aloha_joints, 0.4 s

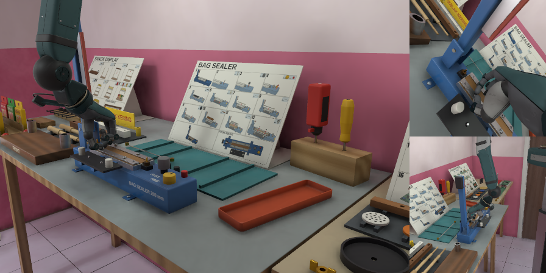R joints 40 82 113 -54 -6, 376 -252 870, -1 -7 -100, 81 -58 4, 0, tips 16 36 106, 21 55 108, 6 45 70. Torso joints 936. Base. Camera -499 -458 1138, 96 -5 -26, -6 -100 -1
[0.702, 1.440, 1.967, -0.949, -0.099, 0.00, 0.016, 0.036, 0.106, 0.021, 0.055, 0.108, 0.006, 0.045, 0.070, 0.936, 0.000, 0.000, 0.000]

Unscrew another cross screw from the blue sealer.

[0.702, 1.444, 1.963, -0.948, -0.099, 0.00, 0.009, 0.036, 0.106, 0.026, 0.054, 0.108, 0.006, 0.045, 0.069, 0.936, 0.000, 0.000, 0.000]
